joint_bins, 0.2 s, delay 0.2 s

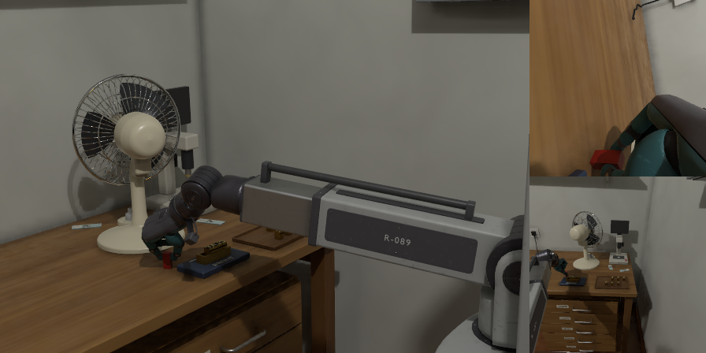R joints -15 97 120 -18 -52 -21, 770 127 30, 27 -45 -85, 87 50 1, 0, tips 15 34 122, 16 63 122, 6 34 81, -8 30 74, -18 31 65. Torso joints 397. Camera -311 1101 557, 62 -75 -24, -78 -63 -3

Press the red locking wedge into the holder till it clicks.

128 129 128 128 127 127 0 128 128 128 128 128 128 129 128 127 128 128 128 128 128 128 128
